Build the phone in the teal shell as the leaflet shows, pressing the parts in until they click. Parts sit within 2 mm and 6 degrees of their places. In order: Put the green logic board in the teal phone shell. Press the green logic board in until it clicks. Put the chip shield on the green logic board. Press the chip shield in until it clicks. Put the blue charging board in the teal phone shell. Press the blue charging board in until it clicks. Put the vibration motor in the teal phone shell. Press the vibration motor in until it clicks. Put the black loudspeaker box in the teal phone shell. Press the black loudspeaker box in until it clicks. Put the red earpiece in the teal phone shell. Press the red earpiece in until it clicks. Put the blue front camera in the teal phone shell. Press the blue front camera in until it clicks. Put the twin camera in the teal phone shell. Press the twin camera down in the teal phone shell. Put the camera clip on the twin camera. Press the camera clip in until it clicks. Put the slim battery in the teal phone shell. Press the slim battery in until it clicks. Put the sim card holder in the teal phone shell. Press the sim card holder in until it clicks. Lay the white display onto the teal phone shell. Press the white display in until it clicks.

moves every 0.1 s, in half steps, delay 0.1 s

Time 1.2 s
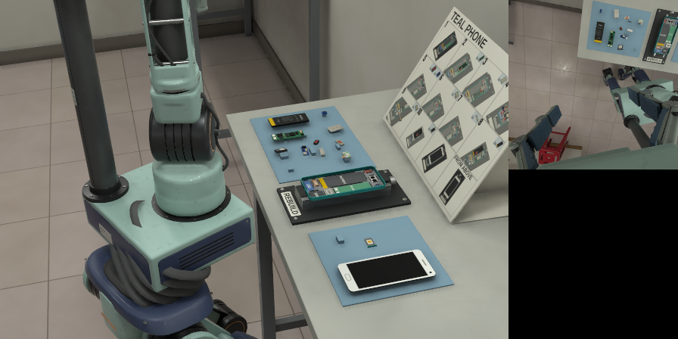C532 R453632622500600499560499420138e456570535

hold
B495502500
B484507500
B470514500
B459519500
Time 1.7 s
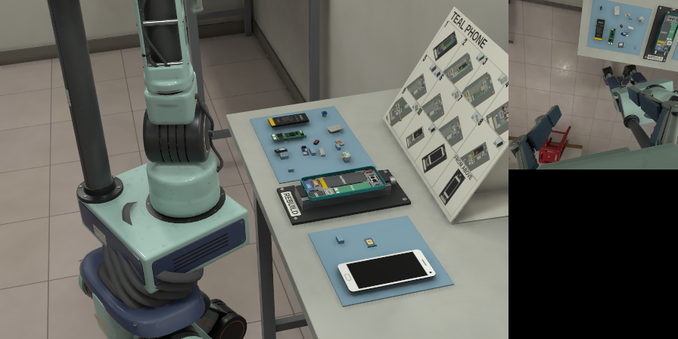C532 R449632621500600499560499420138e453570534

B453521500
B456519500
B464516499
B477510499
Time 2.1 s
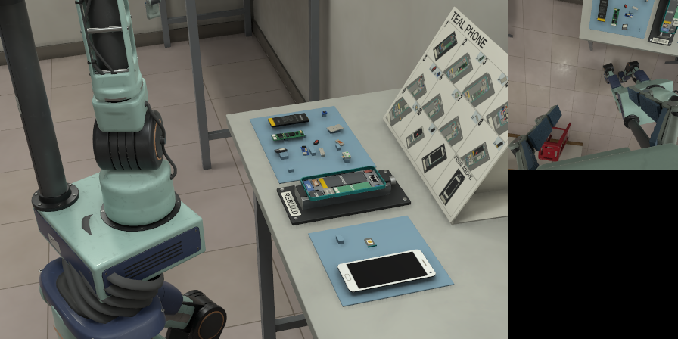C532 R426632616500600499560499420138e429570529

hold
hold
hold
hold
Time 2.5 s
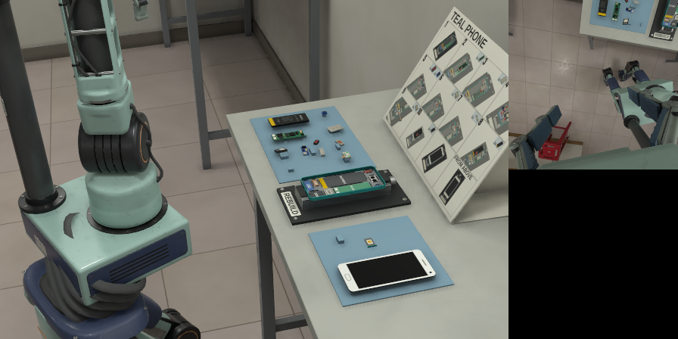C532 R424632615500600499560499420138e427570528

hold
hold
R521506496500502500460
R546512493500504500460
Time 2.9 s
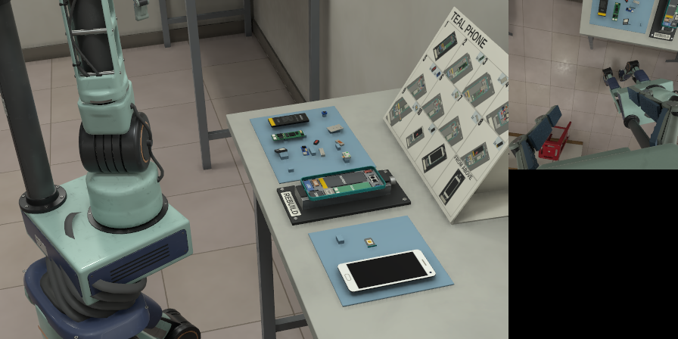C532 R426633615500600499559499419137e427570528

R575520487500508500460
R597526483500510500460
R607532482500512500460
R610534482501512499460
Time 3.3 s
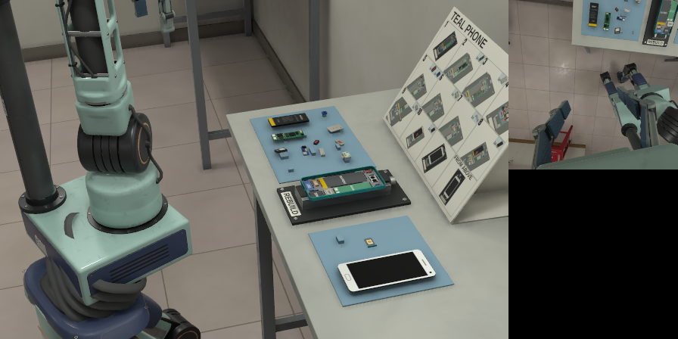C532 R445638611499600499553500415090e427570526

R607536485500510497460
R602538484500510497464
R602542484500512497500
R604546482500512497500
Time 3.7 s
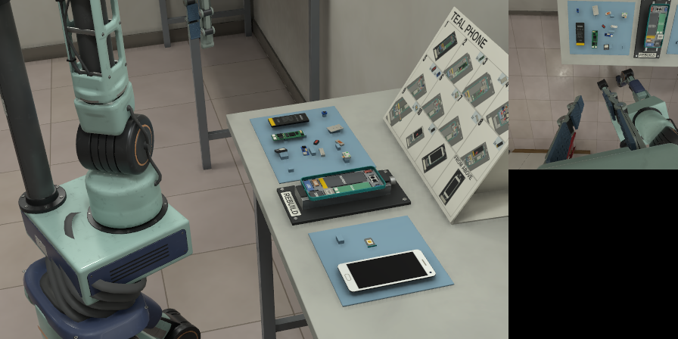C532 R465646608500600499547500412040e428570528

R601548485500510500500
R601552485500510500500
R600556484500512497500
R595558485500512497500
